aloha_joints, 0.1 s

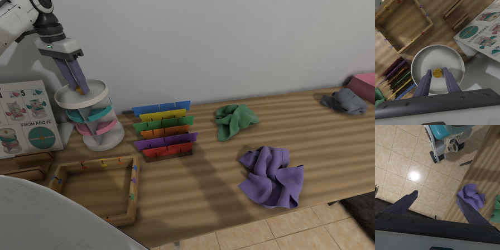R joints 118 70 -84 126 -62 110 -83, 310 -290 344, 0 0 -100, 58 81 0, 128. L joints 89 73 -67 59 78 -108 -9, 427 631 271, 0 0 -100, -12 99 0, 39. Torso joints 389. Base. Camera 143 38 583, 64 33 -69, 46 -89 0
[1.552, 1.277, -1.173, 1.028, 1.364, -1.891, -0.162, 0.30, 2.056, 1.223, -1.467, 2.195, -1.089, 1.912, -1.453, 1.00, 0.389, 0.000, 0.000, 0.000]

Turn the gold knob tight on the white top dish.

[1.526, 1.277, -1.135, 1.031, 1.350, -1.897, 0.302, 0.30, 2.056, 1.223, -1.467, 2.196, -1.089, 1.912, -1.453, 1.00, 0.389, 0.000, 0.000, 0.000]
